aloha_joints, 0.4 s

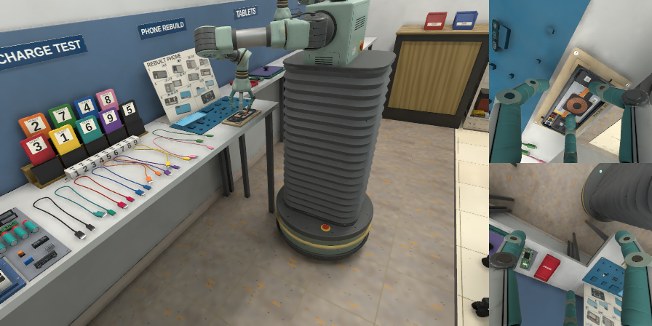R joints 103 53 -77 123 -119 133 114, 378 -248 1082, 0 0 -100, 0 100 0, 142, tips 0 -82 147, 71 41 147, -71 41 147. L joints 93 39 -116 126 -133 88 -55, 391 186 834, 6 8 -100, -49 -86 -10, 70, tips 0 40 144, 39 -22 146, -39 -22 147. Torso joints 349. Base. Camera -327 1200 1310, 49 -68 -54, -84 -54 -8
[1.617, 0.684, -2.024, 2.199, -2.313, 1.529, -0.968, 0.50, 0.000, 0.040, 0.144, 0.039, -0.022, 0.146, -0.039, -0.022, 0.147, 1.801, 0.930, -1.337, 2.144, -2.077, 2.327, 1.991, 1.00, 0.000, -0.082, 0.147, 0.071, 0.041, 0.147, -0.071, 0.041, 0.147, 0.349, 0.000, 0.000, 0.000]

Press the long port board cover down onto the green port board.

[1.597, 0.657, -2.057, 2.185, -2.369, 1.546, -0.937, 0.56, 0.000, 0.054, 0.149, 0.039, -0.023, 0.147, -0.039, -0.023, 0.147, 1.803, 0.927, -1.340, 2.138, -2.078, 2.328, 1.986, 1.00, 0.000, -0.082, 0.147, 0.071, 0.041, 0.147, -0.071, 0.041, 0.147, 0.348, 0.000, 0.000, 0.000]
